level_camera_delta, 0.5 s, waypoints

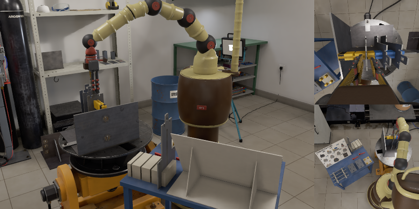R -375 498 1635, 0 100 1, -55 -1 84, 24. Base. Camera 1439, 0 34 94, 100 1 0

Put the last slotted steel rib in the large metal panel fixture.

R524410473500500500500 B500500500
